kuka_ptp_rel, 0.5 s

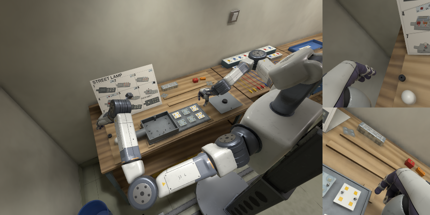R joints 91 35 -100 130 -131 91 -66, 457 -78 90, 1 10 -100, 97 -24 -1, 31, tips 15 14 124, 15 78 125, 7 44 74, -10 40 66, -22 39 59. L joints 51 74 -31 100 55 -89 48, 542 512 202, 0 0 -100, -83 -55 0, 96, tips 15 12 123, 21 -106 124, 4 -106 125, -13 -107 122, -28 -104 102. Torso joints 645. Base. Camera -17 581 854, 57 -39 -72, -59 -80 -4

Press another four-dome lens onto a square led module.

R: PTP_REL {A1 0.01, A2 25.14, A3 -0.35, A4 -2.82, A5 0.41, A6 -17.24, A7 -18.58}
R: GRIP(31.6)
